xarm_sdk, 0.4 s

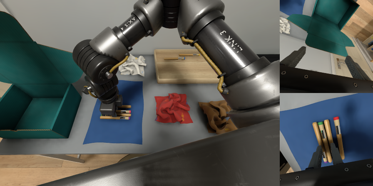R 370 36 42, 0 0 -100, 97 -26 0, 24. L 471 287 466, 40 13 -91, -3 99 13, 110. Base. Head -14 55. Camera 121 -17 513, 56 -14 -82, -24 -97 0
right.set_servo_cartesian([369.8, 36.4, 42.2, 179.8, 0.0, 74.9])
right.set_gripper_position(186)
left.set_servo_cartesian([471.1, 287.0, 465.5, 172.0, 23.8, 178.2])
left.set_gripper_position(850)
base.move(0.0, 0.0, 0.0)
head.move(-13.9, 55.1)

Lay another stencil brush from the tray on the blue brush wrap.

right.set_servo_cartesian([384.6, 7.8, 92.4, 179.8, 0.1, 74.8])
left.set_servo_cartesian([470.6, 286.7, 465.7, 172.0, 23.8, 178.2])
